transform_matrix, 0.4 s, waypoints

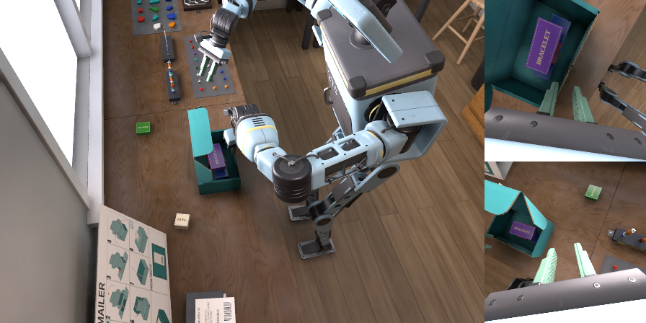R 512 -245 238, 41 33 -85, 56 -82 -5, 32. L 438 33 131, 8 -11 -99, -98 -22 -5, 26. Base. Camera 599 837 1252, -12 -55 -82, -98 18 3
right matrix: 0.718 0.564 0.408 0.512 0.461 -0.824 0.329 -0.245 0.522 -0.048 -0.852 0.238; gripper: 0.032
left matrix: 0.207 -0.975 0.079 0.438 -0.970 -0.215 -0.115 0.033 0.129 -0.053 -0.990 0.131; gripper: 0.026
base: 0.000 0.000 0.000

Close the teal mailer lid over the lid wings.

right matrix: 0.714 0.568 0.410 0.514 0.464 -0.822 0.331 -0.234 0.525 -0.046 -0.850 0.236
left matrix: 0.482 -0.850 0.212 0.440 -0.815 -0.524 -0.248 0.118 0.322 -0.054 -0.945 0.167
